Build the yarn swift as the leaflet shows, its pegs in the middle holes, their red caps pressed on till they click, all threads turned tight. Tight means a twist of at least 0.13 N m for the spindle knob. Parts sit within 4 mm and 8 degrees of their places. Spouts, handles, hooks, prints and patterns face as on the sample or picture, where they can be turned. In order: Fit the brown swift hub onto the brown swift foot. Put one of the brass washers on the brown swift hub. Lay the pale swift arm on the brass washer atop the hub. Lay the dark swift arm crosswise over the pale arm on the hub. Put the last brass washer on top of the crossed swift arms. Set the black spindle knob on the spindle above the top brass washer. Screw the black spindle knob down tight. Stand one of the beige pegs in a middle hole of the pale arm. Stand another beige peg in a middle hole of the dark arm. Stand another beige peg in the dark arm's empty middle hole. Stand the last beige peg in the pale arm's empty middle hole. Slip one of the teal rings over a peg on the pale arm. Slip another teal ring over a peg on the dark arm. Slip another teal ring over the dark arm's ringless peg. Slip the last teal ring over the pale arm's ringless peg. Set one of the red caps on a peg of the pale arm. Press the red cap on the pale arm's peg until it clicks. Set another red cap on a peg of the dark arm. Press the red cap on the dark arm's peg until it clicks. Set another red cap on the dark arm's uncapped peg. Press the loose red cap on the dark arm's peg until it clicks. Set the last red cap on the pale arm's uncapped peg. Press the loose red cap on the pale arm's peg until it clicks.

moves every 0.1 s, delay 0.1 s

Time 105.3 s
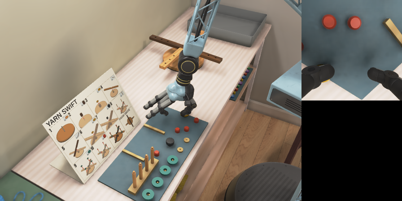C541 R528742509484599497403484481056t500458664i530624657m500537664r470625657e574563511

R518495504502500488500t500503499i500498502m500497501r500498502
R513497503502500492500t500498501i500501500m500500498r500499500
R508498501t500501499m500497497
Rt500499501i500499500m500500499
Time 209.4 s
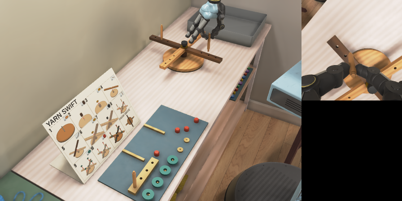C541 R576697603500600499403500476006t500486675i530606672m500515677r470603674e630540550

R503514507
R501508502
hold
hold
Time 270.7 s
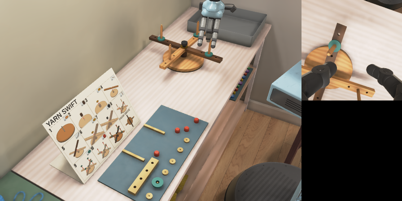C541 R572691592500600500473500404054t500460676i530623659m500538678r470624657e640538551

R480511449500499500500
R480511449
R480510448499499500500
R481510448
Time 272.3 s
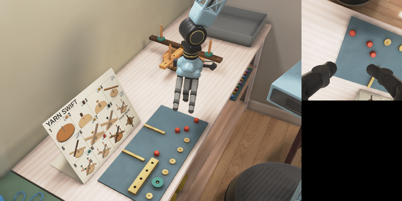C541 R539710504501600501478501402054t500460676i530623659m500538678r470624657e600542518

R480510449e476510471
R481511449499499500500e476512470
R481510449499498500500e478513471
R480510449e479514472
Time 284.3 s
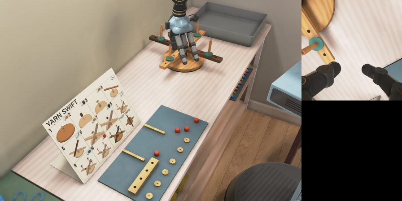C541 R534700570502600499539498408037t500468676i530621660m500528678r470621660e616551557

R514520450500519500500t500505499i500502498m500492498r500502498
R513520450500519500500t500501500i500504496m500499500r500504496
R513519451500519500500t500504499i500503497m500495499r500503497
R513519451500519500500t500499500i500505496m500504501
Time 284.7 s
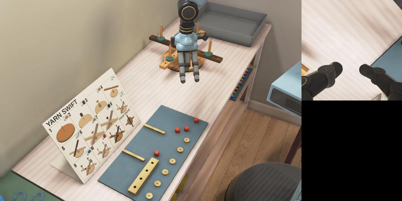C541 R540708549501600499511499401029t500471675i530620662m500524677r470619662e610547545

R513519451500519500500m500503501r500503497
R513519452500518500500t500499501r500503497
R513518454500517500500i500504496r500503497e480501472
R513518453501516500500r500503497e481504478
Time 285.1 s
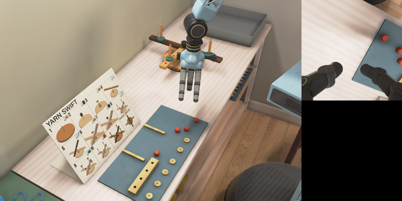C541 R546717528500600500483500401032t500471675i530622659m500527678r470618663e600546530

R513521453500514500500i500503497e478508478
R511526459500509500500i500504496e473512474
R508528469500504500500i500503497e471515472
R505524483r500506495e476514480
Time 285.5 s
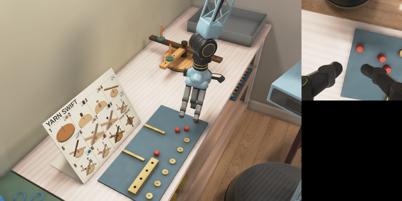C541 R551726509500600501464501407033t500471676i530622660m500527678r470616665e591549519

R502516494e484511490
R501508499e492506497
Ri500503497r500505496e498502500
Rr500505496
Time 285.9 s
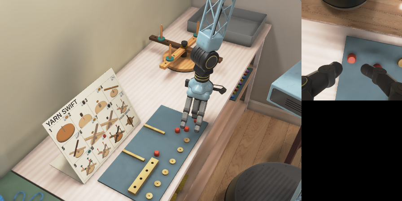C541 R552734504500600501463501407033t500471676i530621661m500527678r470618663e583553513

Rr500505496
Ri500503497r500504496
hold
Ri500503497
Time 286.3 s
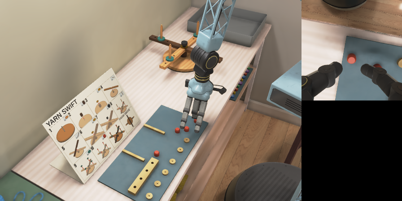C541 R552734504500600501463501407033t500471676i530619662m500527678r470623659e583553513

Ri500503497
R500501500i500503497
R500506500500501500500i500503497
R500512500i500504496
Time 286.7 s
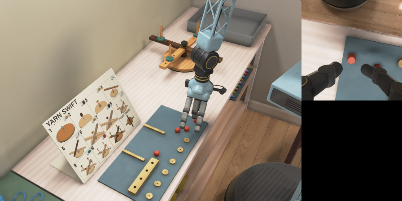C541 R552734504500600501463500407033t500471676i530616664m500527678r470624657e583553513

R500518500
R500521500t500502500i500509492m500498500
R500519500500500500500t500506500m500494500
R500513500m500491500
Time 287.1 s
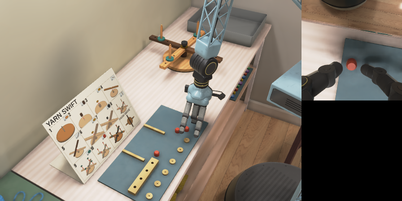C541 R552742504500600500462501407031t500472676i530617664m500526678r470624657e577559510

R500506500t500505500m500495500
R500501500500500500500t500505500m500495500
Rt500502500m500499500
Rt500503499i500504496m500495498r500499501
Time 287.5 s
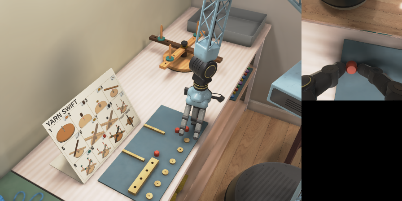C541 R552744504500600500462500407020t500477676i530620661m500520678r470624657e574562509

Rt500506497i500501499m500490496r500494505
Rt500508497i500496503m500486495r500493506
Ri500494505m500488496r500492506
Rt500508497i500494504m500488496r500492506
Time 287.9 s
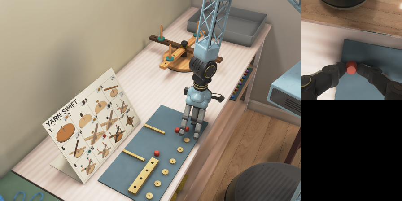C541 R552745504500600500462500407017t500478676i530615665m500518677r470619662e574562509

R500498500i500496503r500492506
R500493501i500497502r500492505
R501485502i500495503r500492505
R501473508i500498501r500492505
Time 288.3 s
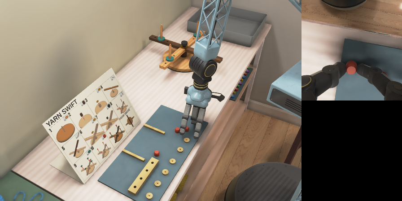C541 R552743504500600501462501407017t500478675i530610669m500519677r470609668e575561510

R502465517i500497501r500492505e534474525
R503467532500502500500i500496502r500492505e535476527
R505474544500505500500i500494503r500492504e532482527
R505480551499508500500i500493504e530488531
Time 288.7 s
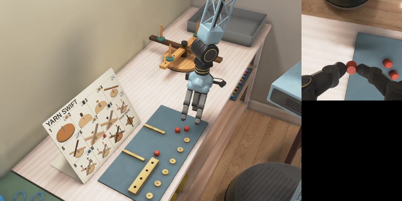C541 R553729514500600501460501408017t500478675i530604672m500519677r470600674e587551518

R506482553499511500500e529491533
R506484553500514500500i500495502r500498501e527493531
R505484553501515499500
R505484552500515499500
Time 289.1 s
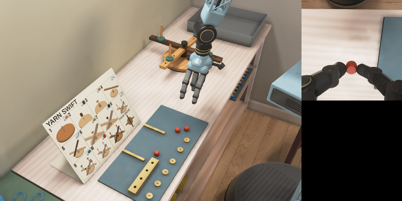C541 R556722536500600500445500417017t500478675i530597675m500519677r470596676e600546532

R505484552500515500500i500498501r500499500
R506484553500515500500
R506484552500515500500
R505484552501515500500
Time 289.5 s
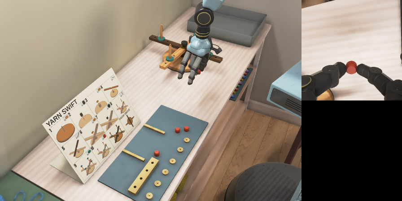C541 R558715559501600500428500431017t500478675i530595676m500519677r470594676e611545542

R506484553501515500500
R506483553501515500500
R506484553500515500500
R505484552500515500500
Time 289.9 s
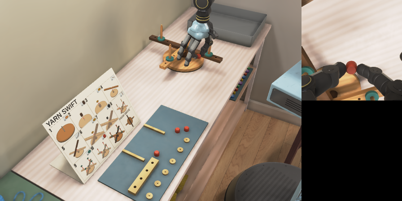C541 R560708582500600500414500449017t500478675i530595676m500519677r470594676e619544549

R505484552500515500500
R506484552501515500500
R506484553501515500500
R505484553501515500500
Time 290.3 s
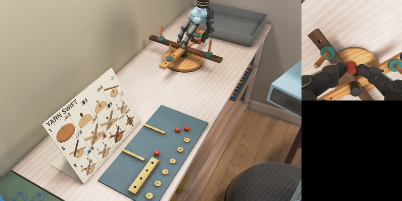C541 R562701604500600500405500469017t500478675i530595676m500519677r470594676e623546555

R505484553500515500500
R506484552500515500500
R506484552501515500500
R506484552501515500500
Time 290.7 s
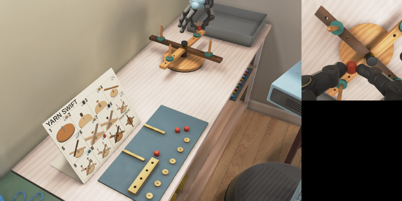C541 R564694627500600499400500492017t500478675i530595676m500519677r470594676e625550561

R506484552501513500500
R506484553500510500500
R505487550500507500500
R504496542501504500500
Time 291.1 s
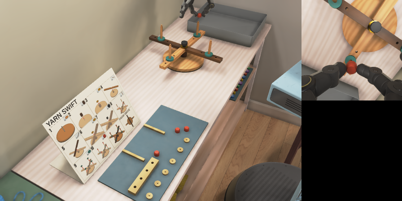C541 R567687649501600499400501509017t500478675i530595676m500519677r470594676e625557569

R503506532501502500500
R502512517
R501513506
R500508501
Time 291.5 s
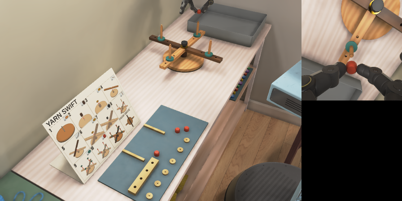C541 R568689661501600499401501512017t500478675i530595676m500519677r470594676e624565576

hold
hold
hold
hold
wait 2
